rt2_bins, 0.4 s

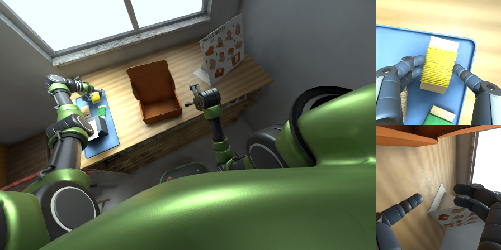R 534 -184 905, 89 5 -45, 45 3 89, 48, tips 0 -33 129, 12 32 131, -12 32 131. L 776 436 803, 29 12 -95, 24 -97 -5, 50, tips 0 34 145, 12 -31 147, -12 -35 146. Base. Camera 90 -17 1501, 39 -12 -91, -29 -96 0

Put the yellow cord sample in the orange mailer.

0 128 128 128 128 128 128 159 128 128 128 128 128 128 128 128 128 128 128 158 128 128 128 189 128 128 128 128 128 128 128 128 128 128 128 128
